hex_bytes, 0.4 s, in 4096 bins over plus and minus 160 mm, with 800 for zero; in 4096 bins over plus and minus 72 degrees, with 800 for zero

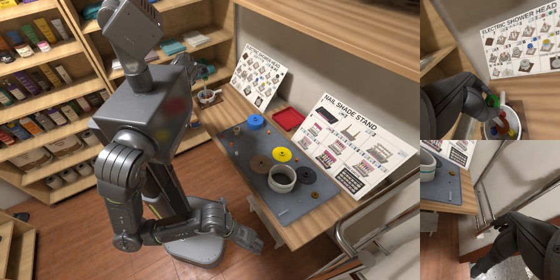R 39 786 205, 0 100 0, 96 0 -27, 81, tips 13 -10 103, 18 89 104, 3 90 105, -11 90 102, -24 88 86. L -109 731 1168, 27 95 -18, -56 0 -83, 15, tips 13 -21 104, 13 -59 105, 5 -38 53, -8 -36 47, -19 -35 43. Base. Camera 925, -8 75 65, 99 11 0

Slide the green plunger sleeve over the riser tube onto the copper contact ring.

8027FC7FE8008008000008008008008008008008008008008008008008008008007947FE86A8007FC7F2FE9800800800800800800800800800800800800800800800800800800
